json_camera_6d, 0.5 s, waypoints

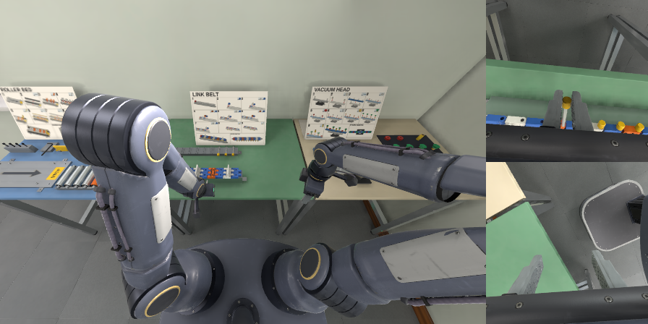R 233 110 604, 0 60 80, -37 74 -56, 67. L -168 138 724, -1 29 96, -100 1 -1, 12. Base. Head 0 53. Camera 740, 0 -60 -80
{"right": {"position": [0.233, 0.110, 0.604], "rotation": [0.930, 0.291, -0.227, -0.369, 0.741, -0.561], "gripper": 0.067}, "left": {"position": [-0.168, 0.138, 0.724], "rotation": [0.017, 0.956, -0.294, -1.000, 0.014, -0.013], "gripper": 0.012}, "base": [0.000, 0.000, 0.000], "head": [0.000, 0.925]}

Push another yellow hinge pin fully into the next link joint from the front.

{"right": {"position": [0.232, 0.109, 0.604], "rotation": [0.930, 0.291, -0.227, -0.369, 0.741, -0.561], "gripper": 0.067}, "left": {"position": [-0.168, 0.135, 0.746], "rotation": [0.017, 0.955, -0.297, -1.000, 0.015, -0.011], "gripper": 0.000}, "base": [0.000, 0.000, 0.000], "head": [0.003, 0.923]}
